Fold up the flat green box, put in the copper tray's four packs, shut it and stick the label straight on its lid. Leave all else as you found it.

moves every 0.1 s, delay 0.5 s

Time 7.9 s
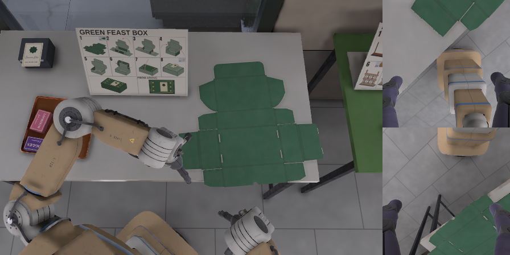C571 R535757259500600500426500567126t500426646i500574647e550681208 L483760309500600500574500433126t500575646i500426647e432683320

B509487516
B516479526
B522472536
B528465544
B532460551
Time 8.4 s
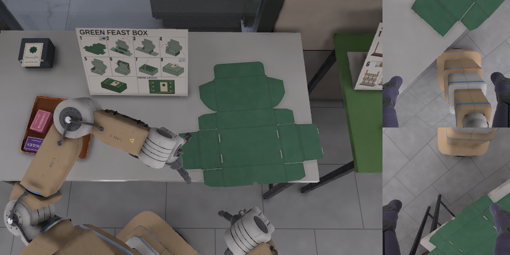C571 R535756259500600500426500567126t500426646i500574647e551681209 L483760309500600500574500433126t500575646i500426647e432683320

B537455558
B541451563
B543448566
B544446568
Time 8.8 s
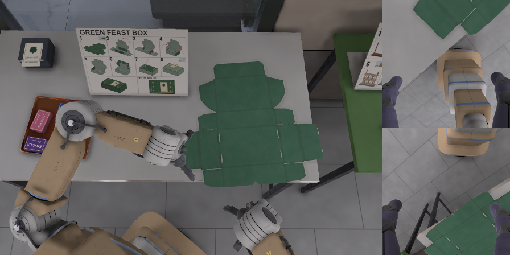C571 R544757266500600500421500561126t500426646i500574647e566681219 L488760312500600500580500439126t500575646i500426647e436683317

B545446569
B545446569
B542450565
B540452561
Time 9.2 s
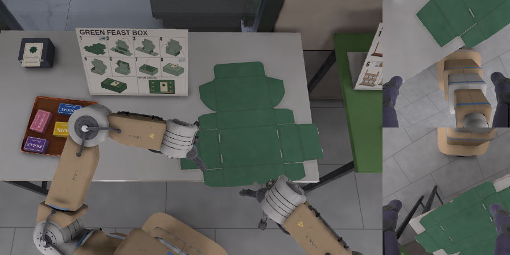C571 R559756282500600500411500546126t500426646i500574647e589681241 L495760318500600500589500454126t500575646i500426647e444683314

B535457555
B531462549
B526468541
B520474533
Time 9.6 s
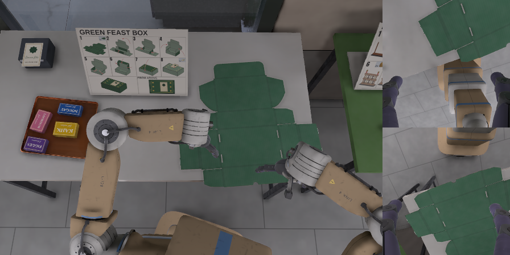C571 R573757304500600500404500527126t500426646i500574647e611681269 L504760326500600500596500473126t500575646i500426647e454683312

B514481523
B508489513
hold
hold
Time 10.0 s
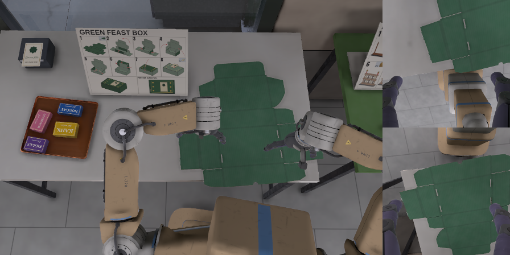C571 R580756323500600500401500511126t500426646i500574647e622681293 L508760334500600500599500489126t500575646i500426647e460683312

hold
hold
hold
hold
